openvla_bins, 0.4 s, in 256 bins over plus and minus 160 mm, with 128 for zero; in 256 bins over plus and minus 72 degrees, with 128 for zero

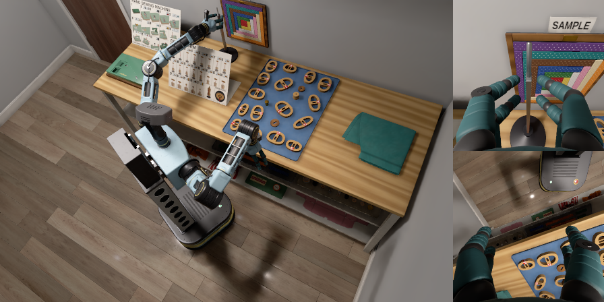R 124 23 1512, 16 50 85, -60 -63 48, 112, tips 19 -66 131, 19 66 131, -19 66 131, -19 -66 131. L -46 -752 1879, 53 -59 61, 85 37 -38, 25, tips 19 21 131, 19 -21 131, -19 -21 131, -19 21 131. Base. Camera 1504, -16 -50 -85

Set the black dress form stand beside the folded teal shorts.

128 128 128 128 128 128 255 128 128 128 128 128 128 128 128 128 128 128 128 129 127 128 128 128 128 25 128 121 128 128 135 128 128 134 128 128 123 128 128 128 128
